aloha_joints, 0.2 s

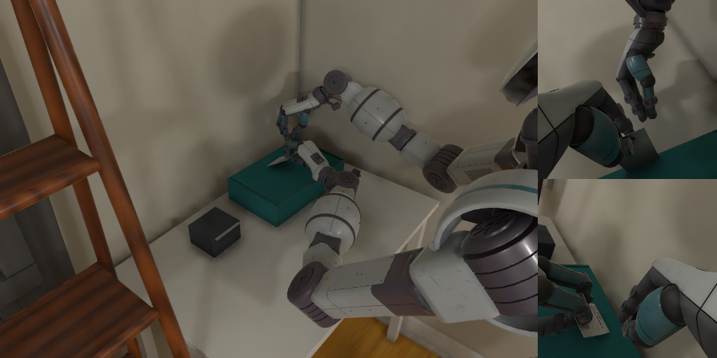R joints 62 26 -9 77 55 -74 -33, 891 -299 187, 17 12 -98, 77 60 21, 0, tips 17 49 152, 30 63 154, 6 64 155. L joints 64 2 -72 77 -56 -61 99, 833 -249 151, 85 -15 -50, -51 -4 -86, 0, tips 22 -52 151, 30 -67 154, 6 -68 152. Torso joints 496. Base. Camera 7 776 999, 55 -60 -58, -74 -67 -1
[1.111, 0.037, -1.251, 1.339, -0.984, -1.063, 1.735, 0.00, 0.022, -0.052, 0.151, 0.030, -0.067, 0.154, 0.006, -0.068, 0.152, 1.079, 0.449, -0.158, 1.343, 0.962, -1.289, -0.581, 0.00, 0.017, 0.049, 0.152, 0.030, 0.063, 0.154, 0.006, 0.064, 0.155, 0.496, 0.000, 0.000, 0.000]

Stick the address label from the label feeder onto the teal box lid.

[1.095, 0.040, -1.257, 1.343, -1.001, -1.068, 1.744, 0.00, 0.023, -0.061, 0.148, 0.030, -0.060, 0.151, 0.006, -0.064, 0.149, 1.079, 0.449, -0.158, 1.343, 0.962, -1.289, -0.581, 0.00, 0.017, 0.050, 0.151, 0.030, 0.062, 0.154, 0.006, 0.063, 0.154, 0.496, 0.000, 0.000, 0.000]
